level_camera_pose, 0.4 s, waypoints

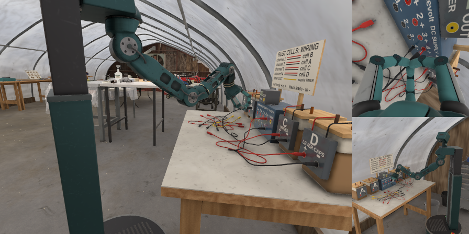R 390 186 940, 63 73 -26, 24 -50 -83, 1, tips 0 -10 137, 5 3 134, -9 5 138. Base. Camera 327, 1 25 97, 100 -2 0
R597547485563573474524450417001t500500500i500500500m500500500 B500500500

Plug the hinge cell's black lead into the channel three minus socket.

R598556485563573474524450417000t500508494i495497496m511493491
